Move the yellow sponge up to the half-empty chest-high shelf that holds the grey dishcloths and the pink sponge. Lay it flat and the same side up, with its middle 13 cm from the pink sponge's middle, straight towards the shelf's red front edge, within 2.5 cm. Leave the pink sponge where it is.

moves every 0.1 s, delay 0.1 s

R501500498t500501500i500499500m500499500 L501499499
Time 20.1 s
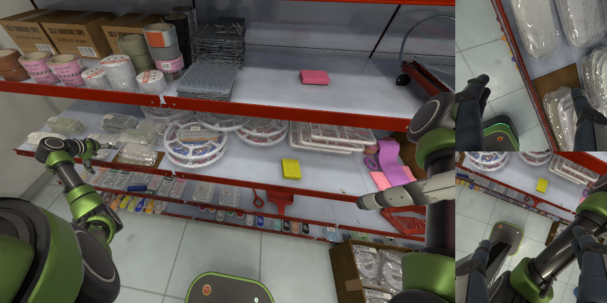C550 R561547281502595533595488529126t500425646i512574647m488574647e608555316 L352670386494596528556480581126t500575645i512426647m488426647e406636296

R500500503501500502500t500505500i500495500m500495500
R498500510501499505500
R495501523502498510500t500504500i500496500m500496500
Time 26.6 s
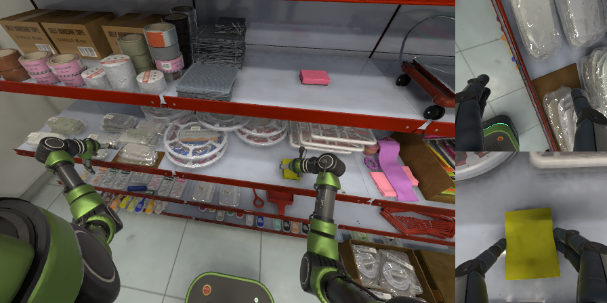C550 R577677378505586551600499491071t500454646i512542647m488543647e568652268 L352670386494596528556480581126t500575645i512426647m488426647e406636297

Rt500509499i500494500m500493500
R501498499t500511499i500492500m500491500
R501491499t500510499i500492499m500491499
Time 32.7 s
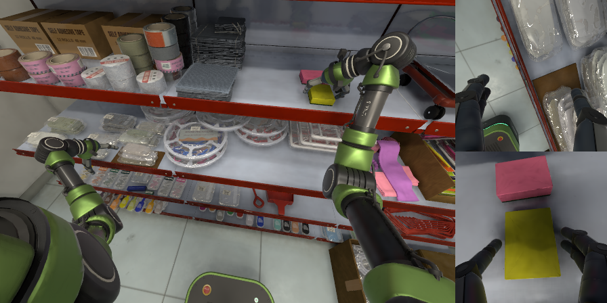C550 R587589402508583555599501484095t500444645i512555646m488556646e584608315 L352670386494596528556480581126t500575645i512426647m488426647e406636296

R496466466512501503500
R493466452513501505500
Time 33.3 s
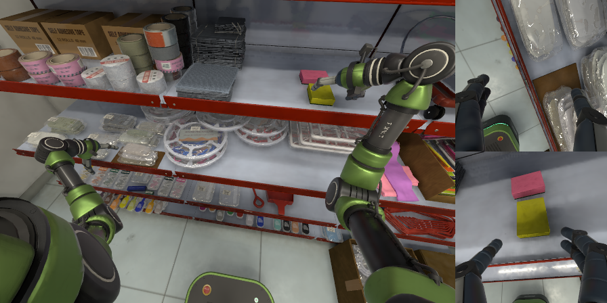C550 R583577378503572570598513483095t500444645i512555646m488556646e588619307 L352670386494596528556480581126t500575645i512426647m488426647e406636296

R493499452503500506500
R496499468502500504500
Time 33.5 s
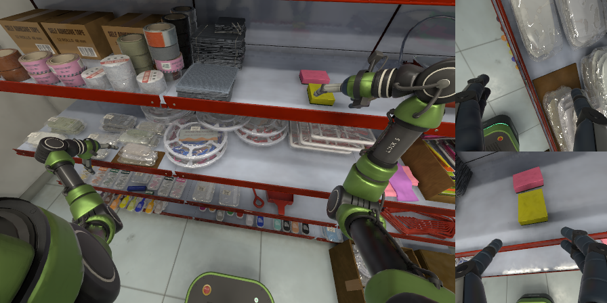C550 R582577369500570572597517483095t500444645i512555646m488556646e589623303 L352670386494596528556480581126t500575645i512426647m488426647e406636296

hold
hold
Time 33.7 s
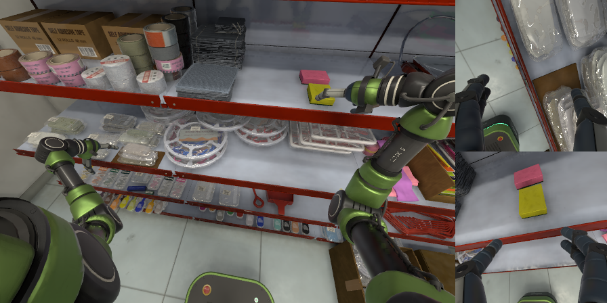C549 R581576365499569572597518483095t500444645i512555646m488556646e590624302 L352670386494596528556480581126t500575645i512426647m488426647e406636297

hold
hold
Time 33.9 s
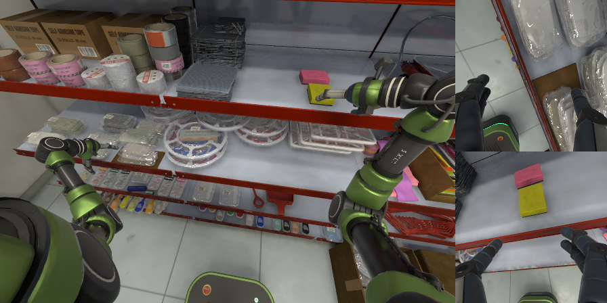C550 R581576365499569572597519483095t500444645i512555646m488556646e590624302 L352670386494596528556480581126t500575645i512426647m488426647e406636297

R501500498
hold
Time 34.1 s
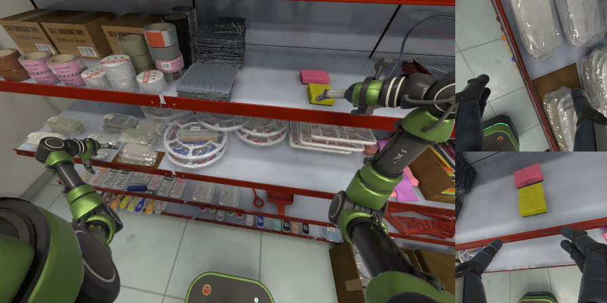C550 R581576365499569572597519483095t500444645i512555646m488556646e590624302 L352670386494596528556480581126t500575645i512426647m488426647e406636296

hold
hold
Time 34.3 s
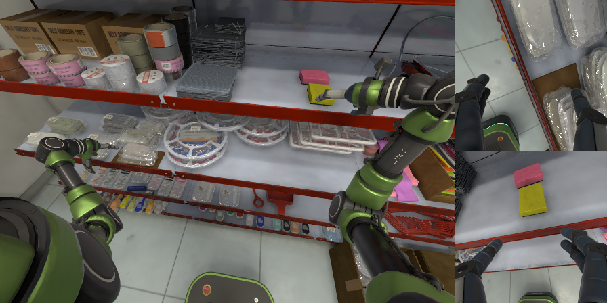C550 R581577365499569572597519483095t500444645i512555646m488556646e590624302 L352670386494596528556480581126t500575645i512426647m488426647e406636296

hold
hold
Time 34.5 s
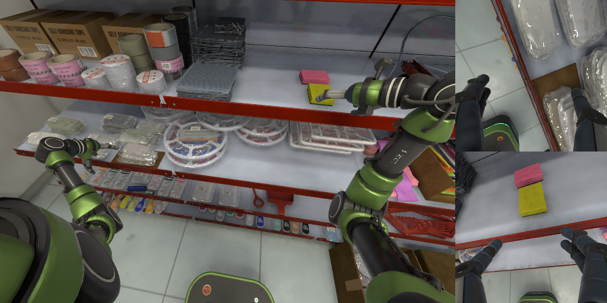C550 R581577365499569572597519483095t500444645i512555646m488556646e590624302 L352670386494596528556480581126t500575645i512426647m488426647e406636296

done
